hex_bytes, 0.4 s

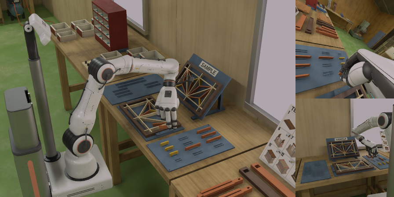R 102 1160 1675, 5 99 -12, -20 -10 -97, 0, tips 22 57 176, 34 77 178, 9 78 177, -14 60 79, -31 60 72. Base. Camera 1233, -1 51 86, 100 2 0

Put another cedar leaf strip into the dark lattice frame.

3935817BD7B57D2CA7FF2800800800800800800800800800800800800800800800800800800
